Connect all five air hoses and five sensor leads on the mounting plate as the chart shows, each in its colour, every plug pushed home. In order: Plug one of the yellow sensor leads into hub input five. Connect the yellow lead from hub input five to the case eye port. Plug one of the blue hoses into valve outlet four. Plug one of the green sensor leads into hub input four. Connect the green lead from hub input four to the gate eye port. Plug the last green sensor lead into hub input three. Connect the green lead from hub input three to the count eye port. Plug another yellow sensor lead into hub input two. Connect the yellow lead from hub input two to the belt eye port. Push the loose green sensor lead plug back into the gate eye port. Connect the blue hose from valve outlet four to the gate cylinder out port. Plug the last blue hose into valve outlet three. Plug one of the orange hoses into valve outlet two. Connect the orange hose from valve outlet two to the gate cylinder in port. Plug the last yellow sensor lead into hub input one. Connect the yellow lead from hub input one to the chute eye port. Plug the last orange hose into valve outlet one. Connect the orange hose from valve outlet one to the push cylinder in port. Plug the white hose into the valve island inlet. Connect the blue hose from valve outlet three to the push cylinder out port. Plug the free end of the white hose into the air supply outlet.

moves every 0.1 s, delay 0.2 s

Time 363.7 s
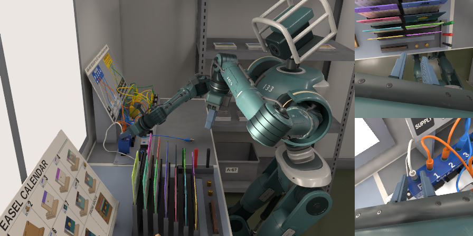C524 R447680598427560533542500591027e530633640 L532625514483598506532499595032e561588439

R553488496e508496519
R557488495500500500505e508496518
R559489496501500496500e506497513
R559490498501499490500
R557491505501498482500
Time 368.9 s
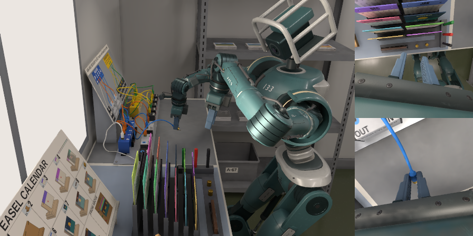C524 R503678618488598517517486597014e552626673 L532625514483598506532500595032e561588439

R461489475505503532500
R464494477505503532500
R467500481504503533500
R474510488503502532500e494516486
R480519496503500529500
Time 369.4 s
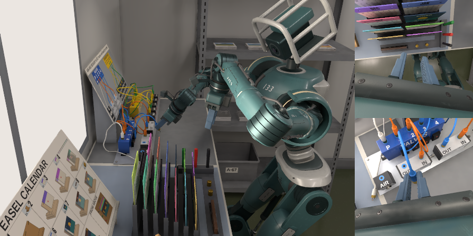C524 R482672604437573528531491594014e541629661 L532625514483598506532500595032e561588439

R481520503502500518500
R480518507
R482511508
R487505506
R493501503
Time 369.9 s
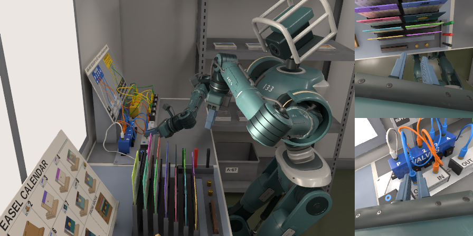C524 R470680604417547530534500594014e540637656 L532625514483598506532500595032e561588439

hold
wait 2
R501501500
R501503499
R501504498
R501503497
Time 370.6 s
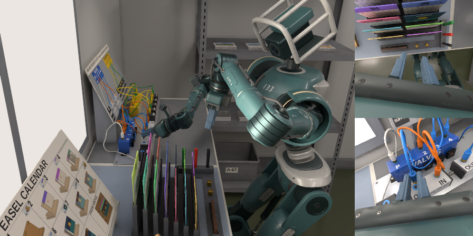C524 R468681605417547530534500594014e540637656 L532625514483598506532499595032e561588439

R501503498
R501503498
R500504499
R500505499
R500505500
